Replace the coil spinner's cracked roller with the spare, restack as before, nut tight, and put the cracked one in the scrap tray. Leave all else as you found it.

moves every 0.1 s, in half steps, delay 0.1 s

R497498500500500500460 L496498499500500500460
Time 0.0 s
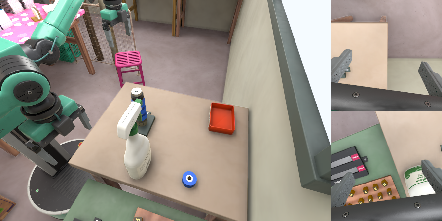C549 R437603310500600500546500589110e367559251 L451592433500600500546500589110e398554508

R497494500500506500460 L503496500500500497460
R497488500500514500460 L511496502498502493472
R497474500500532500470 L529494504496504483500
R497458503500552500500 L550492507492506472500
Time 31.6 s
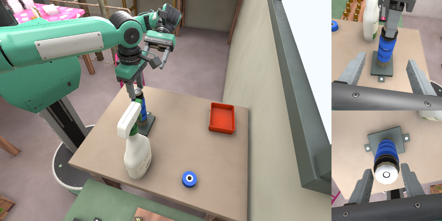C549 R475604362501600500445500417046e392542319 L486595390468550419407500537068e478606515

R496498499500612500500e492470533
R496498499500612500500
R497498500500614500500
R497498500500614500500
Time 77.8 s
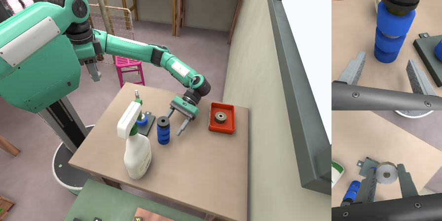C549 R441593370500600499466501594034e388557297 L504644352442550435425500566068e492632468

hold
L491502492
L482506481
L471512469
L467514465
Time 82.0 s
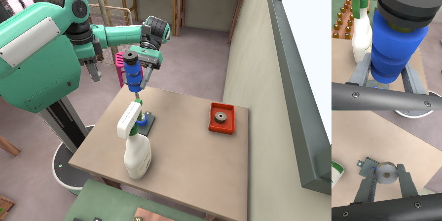C549 R441593370500600500466501594034e388557297 L474595361467550420407500538047e492609488

L497508500
L496516502
L496520502
L497524500
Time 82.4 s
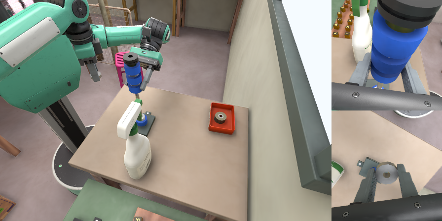C549 R441593370500600500466501594034e388557297 L474597361467550420407500538047e492610488

L497524500
L496520499
L496514499
L497508500
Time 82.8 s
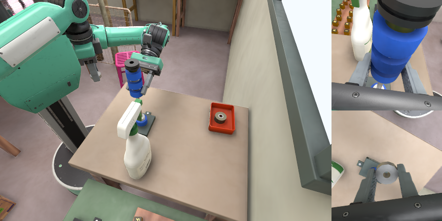C549 R441593370500600500466501594034e388557297 L474602361467550420407500538047e491613490

hold
hold
L497496500501498498500
hold
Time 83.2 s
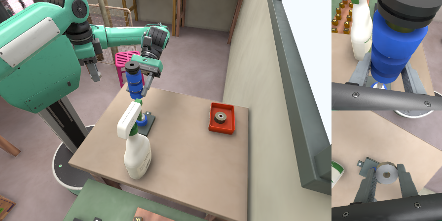C549 R441593370500600500466501594034e388557297 L474603361467550420407500538047e491613490

hold
hold
L497506500
L497516500
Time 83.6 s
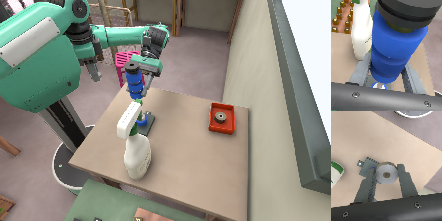C549 R441593370500600500466501594034e388557297 L474604361468550420407500537047e491613490

L496530502
L496542502
L497550500
L497550500
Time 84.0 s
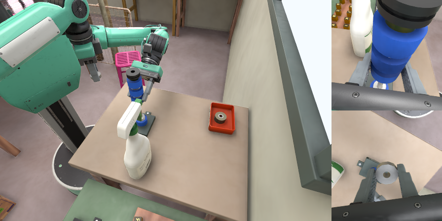C549 R441593370500600500466501594034e388557297 L474612361468550420407500537047e490616492

L496552502
L496552502
L497554500e494514510
L496550502
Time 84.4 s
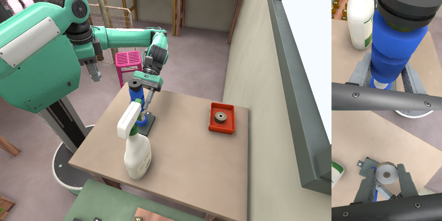C549 R441593370500600500466501594034e388557297 L474624361468550420407500537047e488620495

L496546502
L497538500
L497530500
L496518502
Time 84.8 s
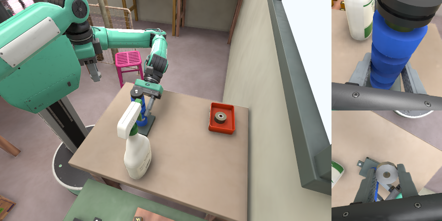C549 R441593370500600500466501594034e388557297 L474632361468550420407500537047e487622496

L496510502
hold
hold
R507498498500502500500 L497500500500502500524
R522498493500506500500 L497498503
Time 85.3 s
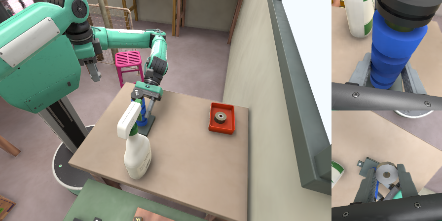C549 R441593370500600500466501594034e388557297 L474634361468550420407500537047e487623496

R547496488500512500500 L501494508
R568496486501518498500e523500525 L505488518
R588494481501522498500e531502535 L512482535
R596494478501524498500e537504543 L518476550
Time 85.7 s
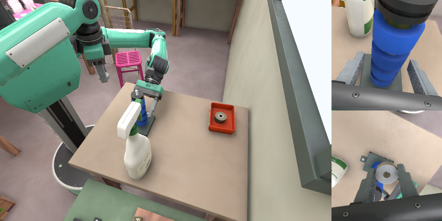C549 R453592367500600500475500597034e392557302 L475633364467550420407499538071e485622500

R595494477500524500500e537506549 L521464561
R581496480498522499500 L523454562
R556494485498516499500 L524442566
R532496491500510497500 L524434569
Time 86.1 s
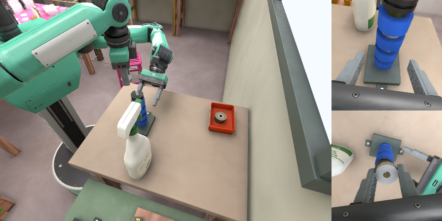C549 R472591363499600500491500600034e399558311 L480625377467550420407500538071e480616511

R512496495 L523438565
L518446556
L514460539
L507474522
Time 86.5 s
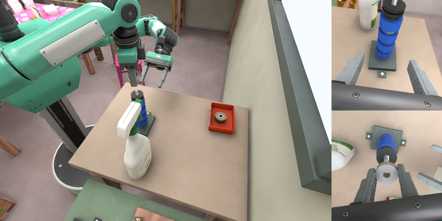C549 R475591362501600500494500600034e399558312 L485613389467550420407500538071e475610519

L502488510
hold
hold
hold
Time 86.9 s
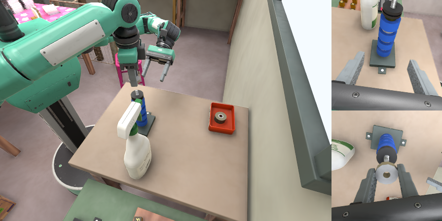C549 R475591362501600500494500600034e399558312 L486611392467550420407500538071e475610520

hold
hold
hold
L497500500
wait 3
R496502499
R497508500
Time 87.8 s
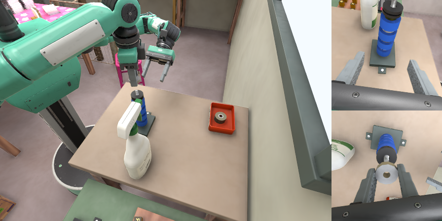C549 R475591362501600500494500600034e399558312 L486612392467550420407500538071e475610520

R498512499
R498512499
R496512499
R496514499
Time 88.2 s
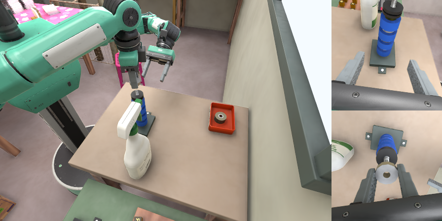C549 R476594362500600500494500600034e400560311 L486612392467550420407500538071e475610520

R496520499
R497526500
R497528500
R496528499
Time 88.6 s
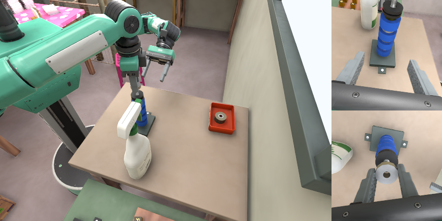C549 R476599362500600500494500600034e400562310 L486612392467550420407500538071e475610520

R496522499
R497516500
hold
hold
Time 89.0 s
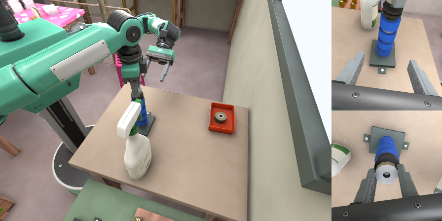C549 R475604362500600500494500600034e401564308 L486612392467550420407500538071e475610520

R497498500
hold
R497498500500508500500
R497498500500544500500
R497500500500584500500e496484507
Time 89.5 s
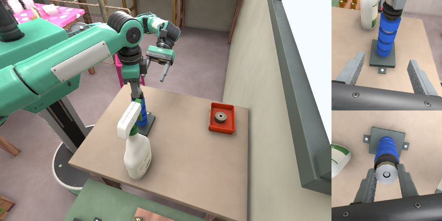C549 R475604362500600500499500600034e400564309 L486612392467550420407500538071e475610520

R497500500502608501500
R497500500502612501500
R497500500500610500500
R497500500500610500500e494476510
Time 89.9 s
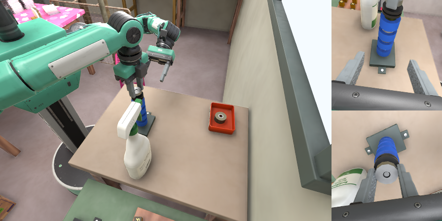C549 R475604362500600500568500574034e399559310 L486612392467550420407500538071e475610520

R497500500500610500500
R497500500500612500500
R497500500500610500500
R499500502500612500500e494476516
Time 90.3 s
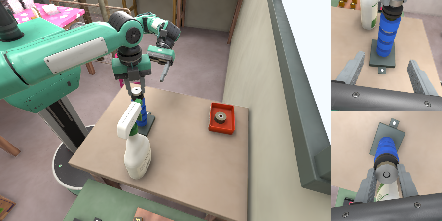C549 R475604362500600500600500503034e397554312 L486612392467550420407500538071e475610520

R499500502500610500500
R499500502500612500500e491472519
R499500502500610500500
R499500502500610500500
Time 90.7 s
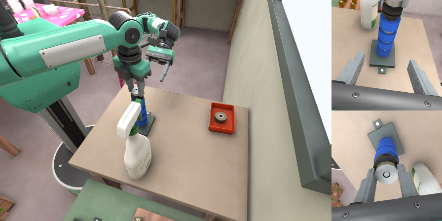C549 R475604362500600500579500438034e395549314 L486611391467550420407500538071e475610520

R499500502500612500500e493474523
R499500502501610498500
R499500502501610498500
R499500502500610500500e494474532
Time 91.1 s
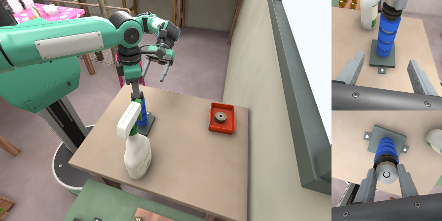C549 R475604362500600500510500401034e393543318 L486611392467550420407500538071e475610520

R499502502502612501500
R499502502500612500500
R499502502500612500500e494474537
R499502502501610498500
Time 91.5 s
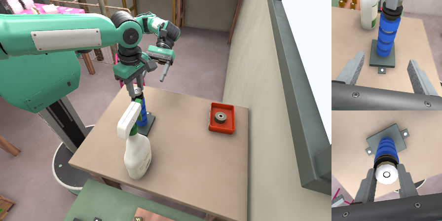C549 R475604362500600500436500423034e391537324 L486611392467550420407500538071e475610520

R499502502500610500500
R499502502500612500500e498488527
R499502502500610500500e502500510
R499502502500610500500e503500508
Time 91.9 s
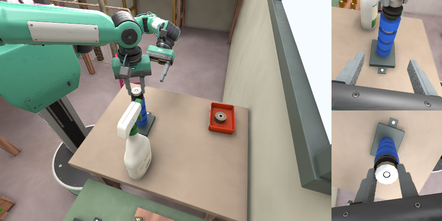C549 R475604362500600500400500502034e389532331 L486612392467550420407500538071e475610520

R499502502500612500500
R499502502500604500500
R499502502500566500500 L497498500
R499502502500526500500
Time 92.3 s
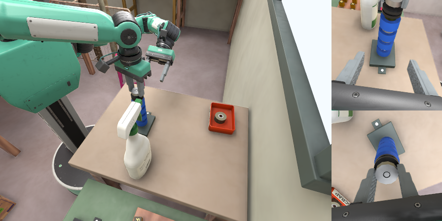C549 R475604362500600500423500564034e388530335 L486611392467550420407500538071e475610520

hold
hold
R497502503500498500512
hold
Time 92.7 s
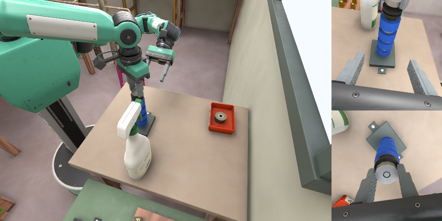C549 R475604362500600500432500573034e388529337 L486611391467550420407500538071e475610519

R497498500
hold
R494496498501492498500
R496498499500454500500
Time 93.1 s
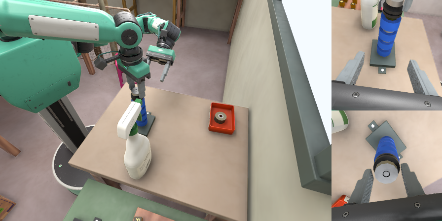C549 R476604362500600500431500572046e388529336 L486611392467550420407500538071e475610520

R497498500500414500500
R497498500500392500500
R497498497501386498500
R496498499500384500500
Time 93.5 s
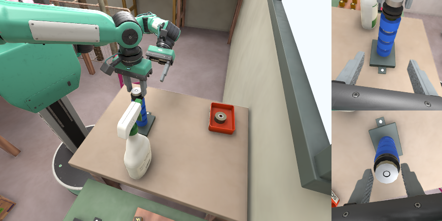C549 R476604362500600500402500520046e390534328 L486612392467550420407500538071e475610520

R496498499498386499500
R496498502498388499500e514532472
R497498500501388498500
R497498500500386500500
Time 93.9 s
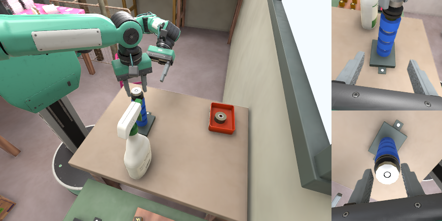C549 R475604362500600500419500442046e392540321 L486612392467550420407500538071e475610520

R497500497500388500500e514532478
R496498499500386500500
R496498499500386500500
R497498500501386498500
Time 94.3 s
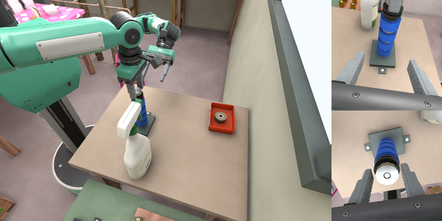C549 R475604362500600500487500401046e394547316 L486611391467550420407500538071e475610520

R497500500501388498500
R496498499498386499500e512528489
R496498499498388499500
R496498499500388500500
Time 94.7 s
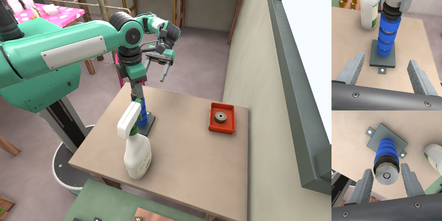C549 R475604362500600500564500423046e396553312 L486612391467550420407500538071e475610520

R497498500500388500500
R497498500500386500500
R497498500500386500500e511524496
R496498499500388500500
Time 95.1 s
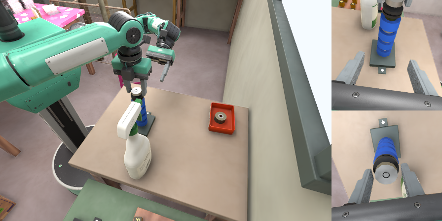C549 R475604362500600500599500483046e398558310 L486611391467550420407500538071e475610520

R496498499500386500500
R496500499501386498500
R497500500501386498500
R497498500498386499500
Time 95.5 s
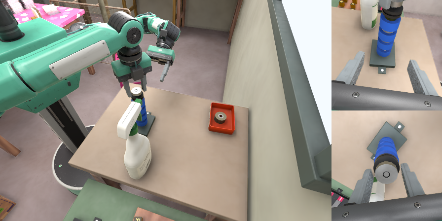C549 R475604362500600500580500560046e400562309 L486611392467550420407500538071e475610520

R497498500498386499500e510516504
R496498502498386499500
R496498499500394500500
R496498499500430500500
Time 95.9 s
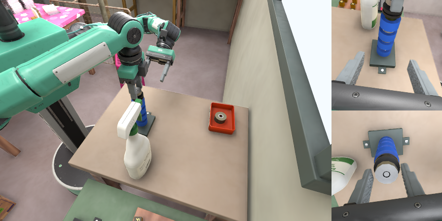C549 R475604362501600500501500600046e402567308 L486611392467550420407500538071e475610520

hold
hold
R497498500500500500460
R497498500500500500460
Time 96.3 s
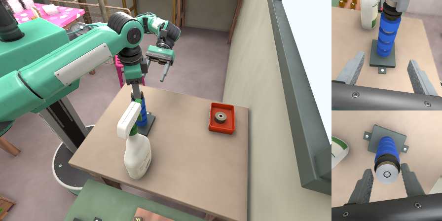C549 R475604362500600500480500598046e402568308 L486611391467550420407500538071e475610520

R497498500500500500460
R496498499500502500490
R496498499500508500490
R496498499500546500490
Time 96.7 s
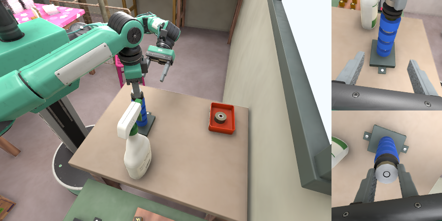C549 R475604362500600500481500598034e402568308 L486612392467550420407500538071e475610520

R496500499500586500500
R496500499500608500500
R497500500500612500500e496480507
R497500500500616500500
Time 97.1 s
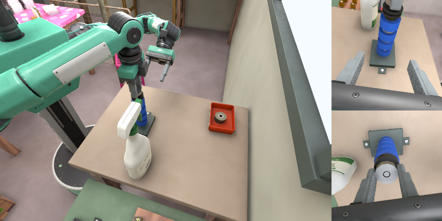C549 R475604362500600500540500592034e401564308 L486611392467550420407500538071e475610520

R497500500500614500500
R497500500502614501500
R496500502502614501500e494478510
R496500502500614500500
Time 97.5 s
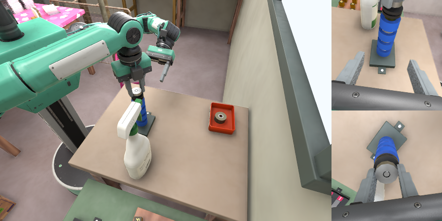C549 R475604362500600500594500533034e399560309 L486611391467550420407500538071e475610520

R499500502500612500500
R499500502502612501500
R499500502500614500500
R499500502500614500500e494472516
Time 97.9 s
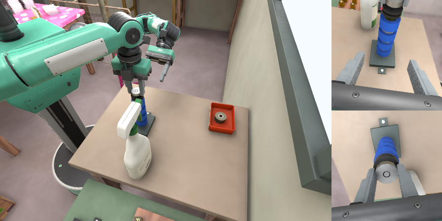C549 R475604362500600500589500454034e397555311 L486611391467550420407500538071e475610520

R499500502500614500500
R499500502500614500500
R499500502500612500500
R499500502501614498500e492472522
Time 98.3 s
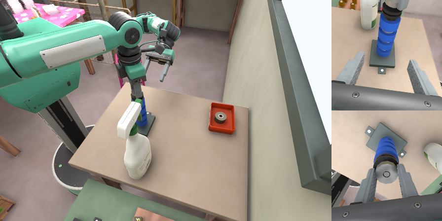C549 R475604362500600500527500404034e395549314 L486611391467550420407500538071e475610520

R499500502501614498500
R499500502502614501500
R499500502503614500500
R500500500501614498500e493472529
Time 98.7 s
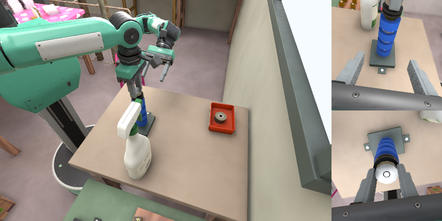C549 R475604362500600500457500410034e393544318 L486611392467550420407500538071e475610520

R500500500500614500500
R499500502500614500500
R499500502500614500500
R499500502500614500500e493472542
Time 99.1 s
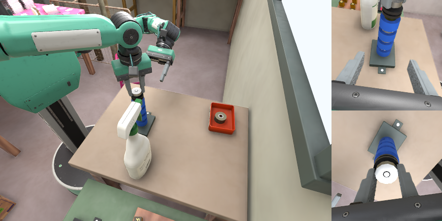C549 R475604362500600500405500469034e391538324 L486611392467550420407500538071e475610520

R497500500500614500500
R497502500500612500500
R497502500500608500500
R497502500500570500500
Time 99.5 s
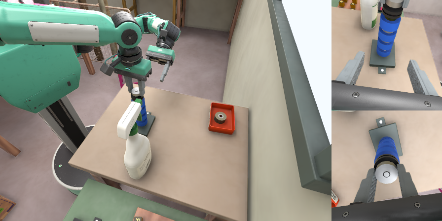C549 R475604362500600500417500556034e388530334 L486611392467550420407500538071e475610520

R497502500500528500500
hold
hold
R497500500500498500512
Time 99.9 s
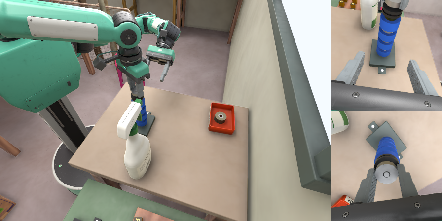C549 R475604362500600500432500573034e388530335 L486611392467550420407500538071e475610519

hold
hold
hold
R494498500500492500500
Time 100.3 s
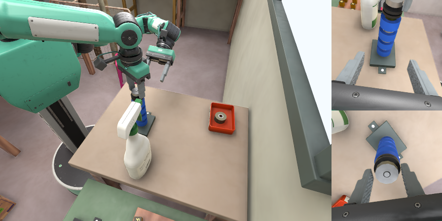C549 R476604362500600500431500573046e388530335 L486612392467550420407500538071e475610519

R494498500500454500500
R496498499500414500500
R497498497501392498500
R498498499501388498500e515530465
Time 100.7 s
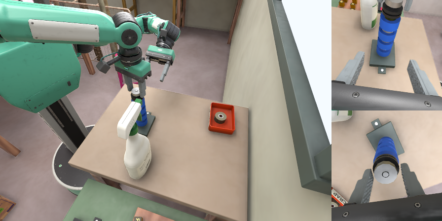C549 R475604362500600500408500540046e389533329 L486611392467550420407500538071e475610519

R497498500500384500500
R496498502498386499500
R497498500498388499500
R497498497500388500500
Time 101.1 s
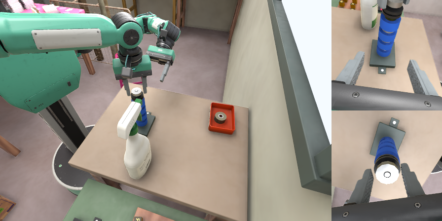C549 R475604362500600500408500460046e392539322 L486611392467550420407500538071e475610520

R496498499500386500500
R496498499501388498500
R497498500501386498500e513530479
R497498500500386500500
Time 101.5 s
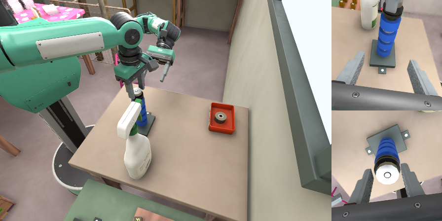C549 R475604362500600500467500406046e394546316 L486611392467550420407500538071e475610520

R497498500498386499500
R496500499498386499500
R496500499500386500500
R496498499500388500500
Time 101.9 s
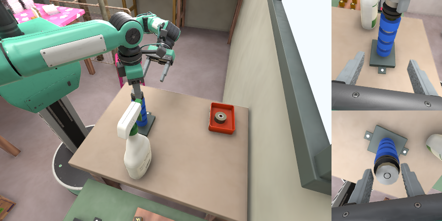C549 R475604362500600500538499407046e396550313 L486612392467550420407500538071e475610520

R497498500500386500500e512528492
R497498500500386500500
R497498500500386500500
R496498499501388498500
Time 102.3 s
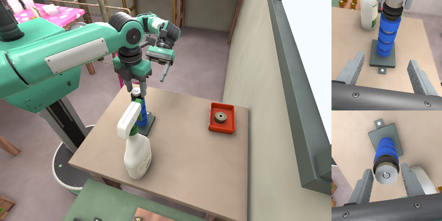C549 R475604362500600500596500473046e398558310 L486611392467550420407500538071e475610520

R496498499501386498500
R496498499500386500500e510524498
R497498500498388499500
R497498500498386499500
